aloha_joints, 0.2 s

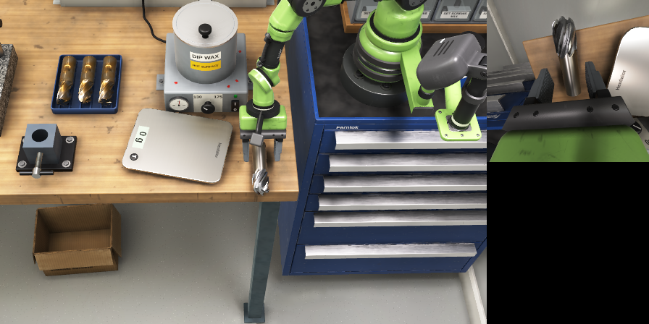R joints -26 68 100 77 23 29, 282 202 51, -1 37 -93, 100 0 -1, 55. Camera 387 968 1161, -5 -55 -83, -100 3 4
[-0.448, 1.193, 1.741, 1.350, 0.403, 0.500, 0.59]

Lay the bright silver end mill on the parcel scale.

[-0.475, 1.287, 1.650, 1.391, 0.396, 0.490, 0.59]
